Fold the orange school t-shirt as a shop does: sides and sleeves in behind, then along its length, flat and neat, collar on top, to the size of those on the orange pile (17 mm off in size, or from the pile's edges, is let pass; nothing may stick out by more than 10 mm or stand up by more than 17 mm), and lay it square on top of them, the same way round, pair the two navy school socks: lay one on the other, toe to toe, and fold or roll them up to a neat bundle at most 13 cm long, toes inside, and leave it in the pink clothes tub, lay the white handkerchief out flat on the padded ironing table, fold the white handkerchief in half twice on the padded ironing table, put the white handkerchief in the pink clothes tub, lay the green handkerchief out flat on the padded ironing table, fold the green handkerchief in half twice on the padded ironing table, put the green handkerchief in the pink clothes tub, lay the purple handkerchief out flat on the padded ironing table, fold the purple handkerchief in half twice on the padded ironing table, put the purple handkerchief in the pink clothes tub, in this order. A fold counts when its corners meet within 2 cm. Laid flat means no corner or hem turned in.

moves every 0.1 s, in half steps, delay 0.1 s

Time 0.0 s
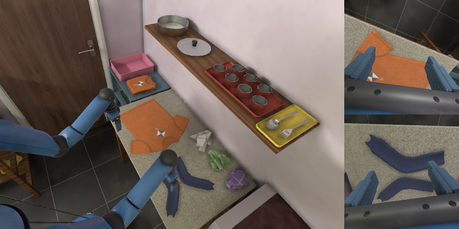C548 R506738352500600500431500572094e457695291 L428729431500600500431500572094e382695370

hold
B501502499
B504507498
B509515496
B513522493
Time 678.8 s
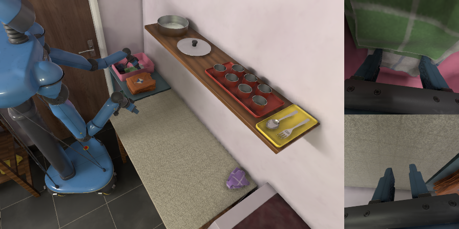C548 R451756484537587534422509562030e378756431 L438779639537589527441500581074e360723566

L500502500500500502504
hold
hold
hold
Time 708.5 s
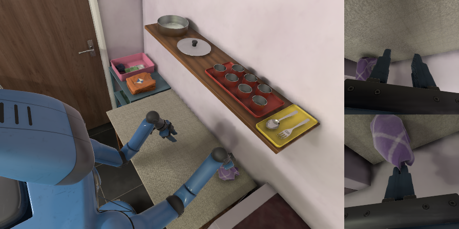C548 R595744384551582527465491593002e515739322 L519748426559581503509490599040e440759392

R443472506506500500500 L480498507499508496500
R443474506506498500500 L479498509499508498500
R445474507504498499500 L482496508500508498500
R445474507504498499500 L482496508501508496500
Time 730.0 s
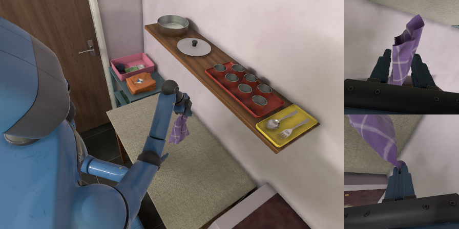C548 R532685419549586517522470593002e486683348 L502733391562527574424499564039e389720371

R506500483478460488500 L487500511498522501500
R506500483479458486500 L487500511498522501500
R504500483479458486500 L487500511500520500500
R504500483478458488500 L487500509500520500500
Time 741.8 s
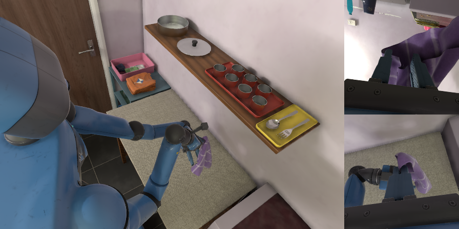C548 R543685379557573538551505414002e488709317 L546731374527511404596500527036e464694396

hold
L500500498500500500497
L500502498500500500494
L499504498
L499504496500500500490
L499504496
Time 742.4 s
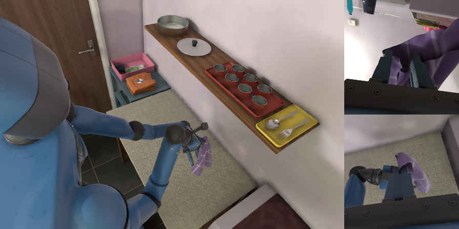C548 R543685379557573538551505414002e488709317 L546731373527511404596500527026e464694396

L499502498
L499500498
hold
hold
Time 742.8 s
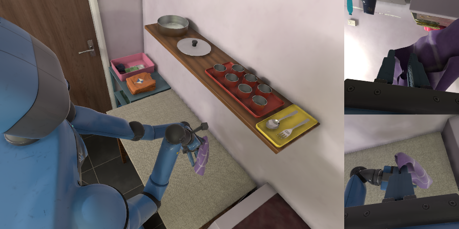C548 R543685379557573538551505414002e488709317 L546732373527511404596500527026e464694396

L500500500
hold
hold
hold
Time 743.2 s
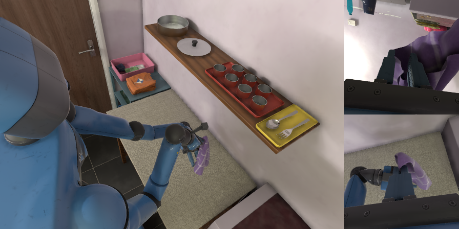C548 R543685379557573538551505414002e488709317 L546732373527511404596500527026e464694396

hold
hold
hold
hold
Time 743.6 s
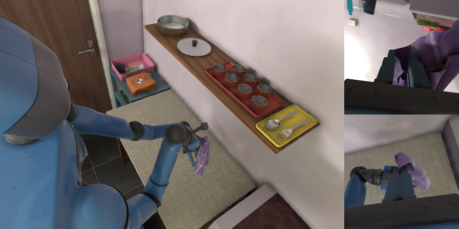C548 R543685379557573538551505414002e488709317 L546732373527511404596500527026e464694396

hold
L501498496
L502496492500500500496
L500494492
L500494492500500500496
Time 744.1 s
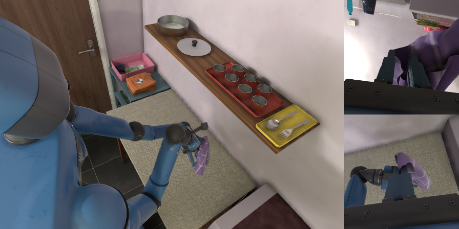C548 R543685379557573538551505414002e488709317 L546731372527511404596500527026e464694395

hold
hold
L500498502500500500492
hold
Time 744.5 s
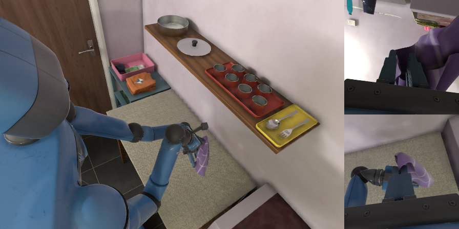C548 R543685379557573538551505414002e488709317 L546731371527511404596500527022e463695394

L500500500
hold
hold
hold
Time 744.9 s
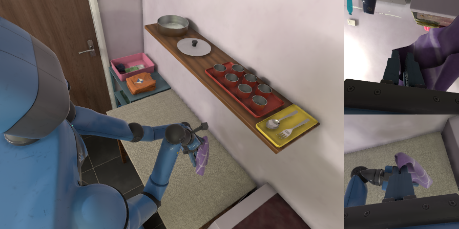C548 R543685379557573538551505414002e488709317 L546731371527511404596500527014e463695394

L500498500500500500494
hold
hold
hold
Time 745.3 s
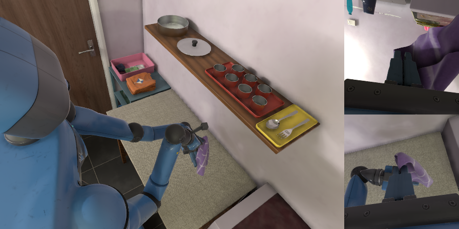C548 R543685379557573538551505414002e488709317 L546731371527511404596500527007e463695394

L500500500500500500495
hold
hold
hold
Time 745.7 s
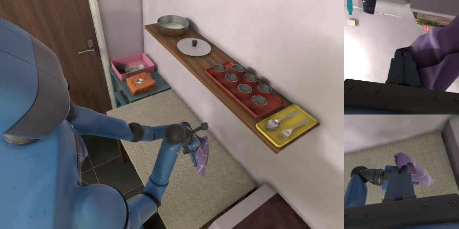C548 R543685379557573538551505414002e488709317 L546731371527511404596500527005e464695394

hold
hold
hold
hold
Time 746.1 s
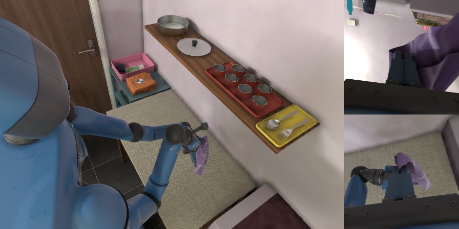C548 R543685379557573538551505414002e488709317 L546731371526511404596500527005e464695395

hold
hold
hold
hold
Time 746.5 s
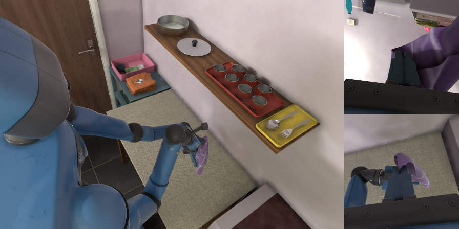C548 R543685379557573538551505414002e488709317 L546731371527511404596500527005e464695394

hold
hold
hold
hold
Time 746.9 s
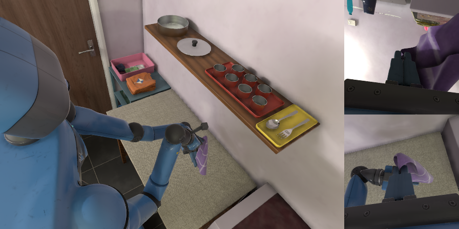C548 R543685379557573538551505414002e488709317 L546731371527511404596500527005e464695395

hold
hold
hold
hold
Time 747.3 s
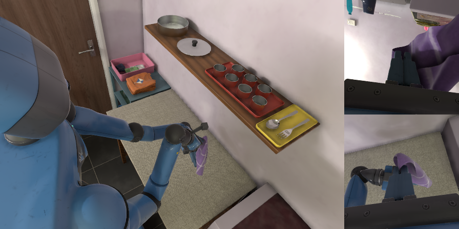C548 R543685379557573538551505414002e488709317 L546731371527511404596500527005e464695394

hold
hold
hold
hold
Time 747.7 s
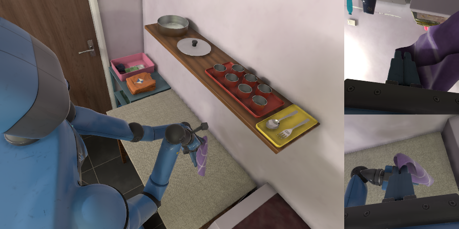C548 R543685379557573538551505414002e488709317 L546731371527511404596500527005e464695395

hold
hold
hold
hold
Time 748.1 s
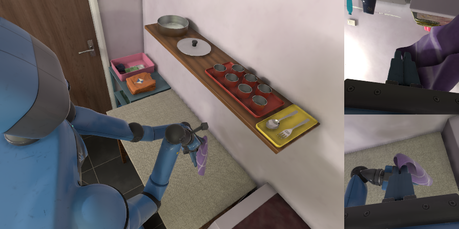C548 R543685379557573538551505414002e488709317 L546731371527511404596500527005e464695394

hold
hold
hold
hold
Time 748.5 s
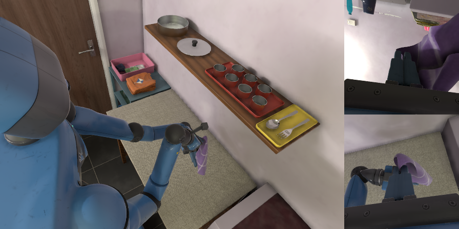C548 R543685379557573538551505414002e488709317 L546731371527511404596500527005e464695394

hold
hold
hold
hold
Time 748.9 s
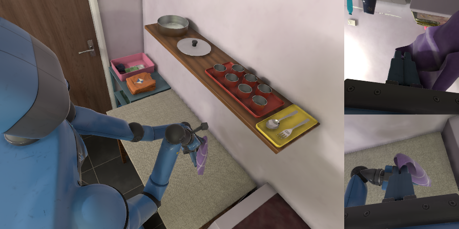C548 R543685379557573538551505414002e488709317 L546731371527511404596500527005e464695395

hold
hold
hold
hold
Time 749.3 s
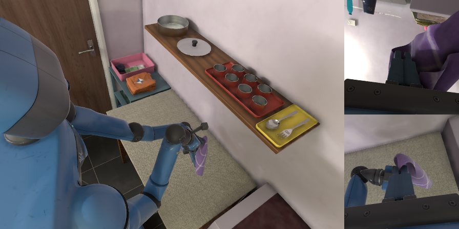C548 R543685379557573538551505414002e488709317 L546731371527511404596500527005e464695395

hold
hold
hold
hold
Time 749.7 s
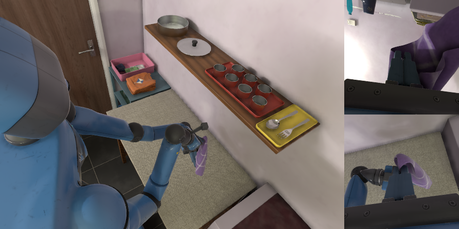C548 R543685379557573538551505414002e488709317 L546731371527511404596500527005e464695395

hold
hold
hold
hold
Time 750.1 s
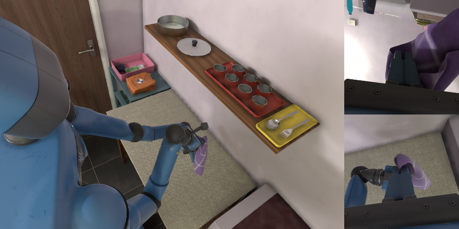C548 R543685379557573538551505414002e488709317 L546731371527511404596500527005e464695395

hold
hold
hold
hold
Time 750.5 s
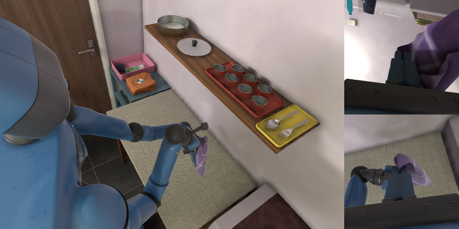C548 R543685379557573538551505414002e488709317 L546731371527511404596500527005e464695394

hold
hold
hold
hold
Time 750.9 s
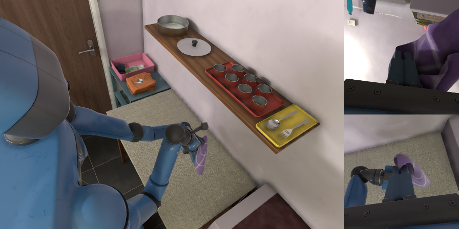C548 R543685379557573538551505414002e488709317 L546731371527511404596500527005e464695394

hold
hold
hold
hold
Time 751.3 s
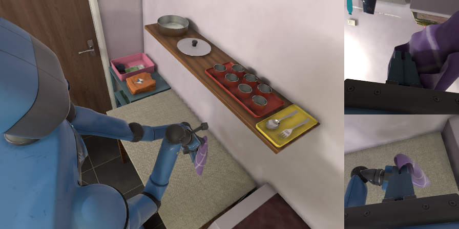C548 R543685379557573538551505414002e488709317 L546731371527511404596500527005e464695394

hold
hold
hold
hold
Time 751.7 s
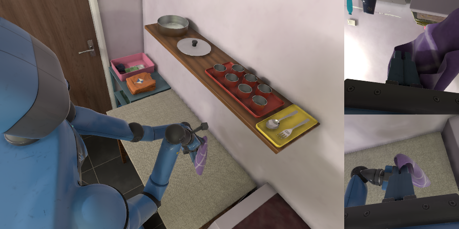C548 R543685379557573538551505414002e488709317 L546731371527511404596500527005e464695394

hold
hold
hold
hold
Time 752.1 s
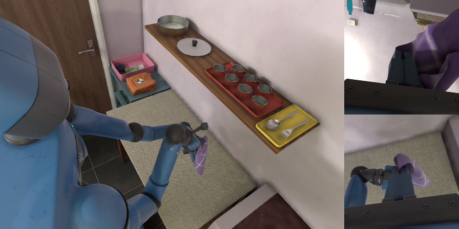C548 R543685379557573538551505414002e488709317 L546731371527511404596500527005e464695394

hold
hold
hold
hold
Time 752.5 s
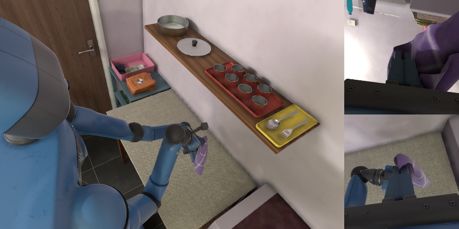C548 R543685379557573538551505414002e488709317 L546731371527511404596500527005e464695394

hold
hold
hold
hold
hold
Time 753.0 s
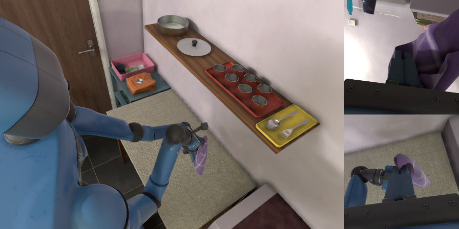C548 R543685379557573538551505414002e488709317 L546731371527511404596500527005e464695394

hold
hold
hold
R500502498507510506500 L491498512502498500500
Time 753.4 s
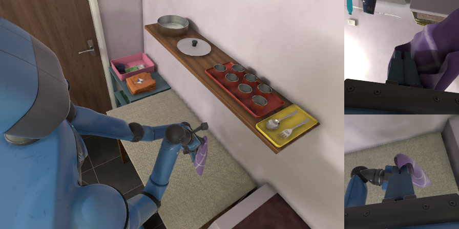C548 R543685379557573538551505414002e488709317 L546731371527511404596500527005e464695394

R501504496514520512500 L483496527504496501500
R500504494515524514500 L481494534506494501500
R500502494517524513500 L481494534506494501500
R499502496517524513500 L480494532504494501500
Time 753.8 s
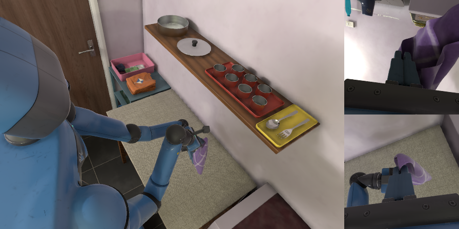C548 R543686378556574537537518409002e488709317 L543730377530515406595500531005e457700395

R499504496517524513500 L482494531504494501500
R501504494517524513500 L482496531504496501500
R501504494517524515500 L481496532506496501500
R501504494517524515500 L481496532505494503500
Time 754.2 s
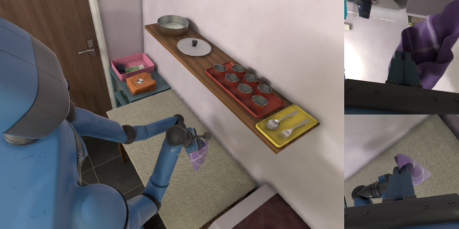C548 R543687377556574537520531407002e488709316 L539729383534518407594500534005e453702396

R499504496515522512500 L484494531504496501500
R499502498509514506500 L489496518502498500500
hold
hold
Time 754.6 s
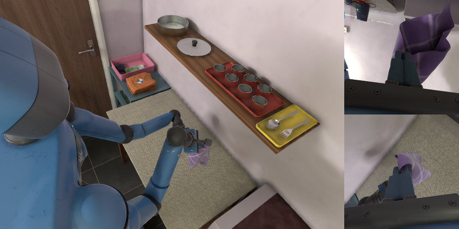C548 R543688376555575536502542409002e488710316 L536728389536521409593500537005e450704397

hold
hold
hold
hold
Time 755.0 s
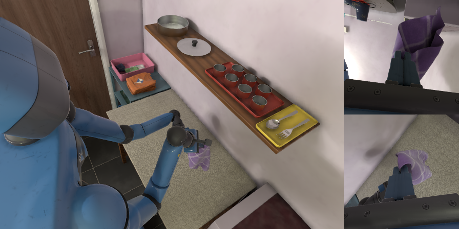C548 R544688376555575536502542409002e488710316 L536728389536521409593500537005e450704397

hold
hold
hold
hold
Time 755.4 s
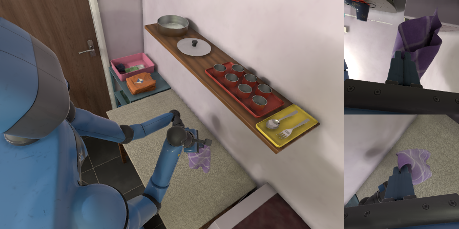C548 R543688376555575536502542409002e488710316 L536728389536521409593500537005e450704397

hold
hold
hold
hold
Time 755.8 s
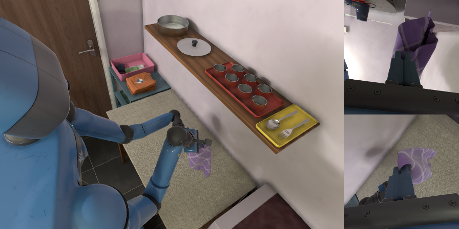C548 R543688376555575536502542409002e488710316 L536728389536521409593500537005e450704397

hold
hold
hold
hold
